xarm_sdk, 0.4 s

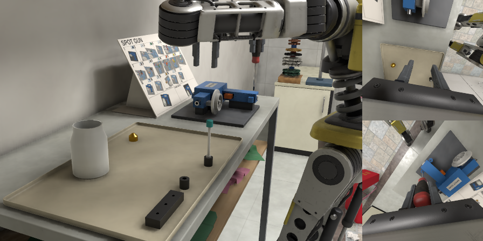R 366 -108 231, -2 1 -100, 29 96 0, 29. L 329 231 223, 0 0 -100, -97 -26 0, 46. Base. Camera -328 1050 391, 64 -70 -31, -74 -68 1
right.set_servo_cartesian([365.9, -107.8, 230.6, 179.8, -1.1, 162.8])
right.set_gripper_position(222)
left.set_servo_cartesian([329.1, 231.2, 223.1, -179.8, 0.0, -75.1])
left.set_gripper_position(353)
base.move(0.0, 0.0, 0.0)

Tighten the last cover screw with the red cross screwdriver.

right.set_servo_cartesian([365.9, -107.9, 223.6, 179.9, -1.1, 195.9])
right.set_gripper_position(145)
left.set_servo_cartesian([329.0, 230.8, 223.2, -179.8, 0.0, -75.1])
base.move(0.0, -0.1, 0.0)
